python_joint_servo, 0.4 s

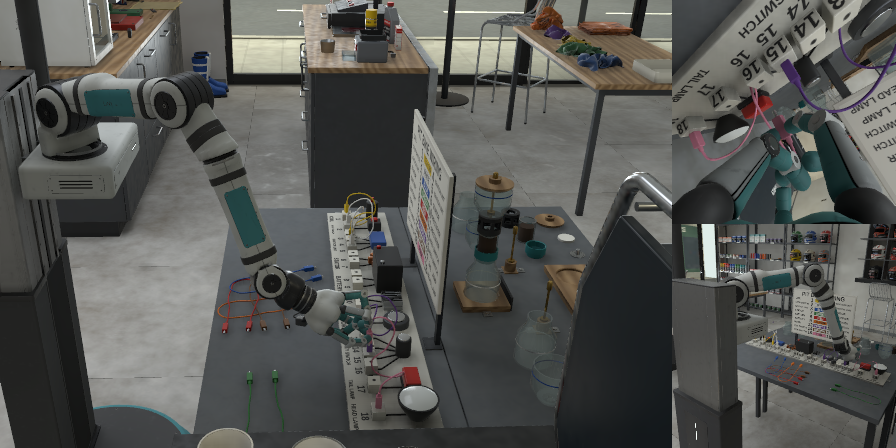R joints 35 72 84 131 38 -159, 725 -318 112, 84 -1 -55, 55 1 84, 38, tips 0 28 99, 12 -2 143, 16 21 108, -16 21 108, -12 -3 143. Torso joints 861. Base. Camera 561 -1636 1022, 6 90 -44, 100 -6 2
arm.servo_j([0.607, 1.251, 1.460, 2.281, 0.666, -2.772])
arm.gripper.move(0.038)
arm.move_thumb(0.000, 0.028, 0.099)
arm.move_index(0.012, -0.002, 0.143)
arm.move_middle(0.016, 0.021, 0.108)
arm.move_ring(-0.016, 0.021, 0.108)
arm.move_little(-0.012, -0.003, 0.143)
torso.move(0.861)
base.move(0.000, 0.000, 0.000)

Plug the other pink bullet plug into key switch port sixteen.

arm.servo_j([0.604, 1.251, 1.459, 2.284, 0.665, -2.772])
arm.move_thumb(0.000, 0.028, 0.100)
arm.move_index(0.000, -0.001, 0.136)
arm.move_middle(0.016, 0.022, 0.109)
arm.move_ring(-0.016, 0.022, 0.109)
arm.move_little(0.000, -0.002, 0.136)
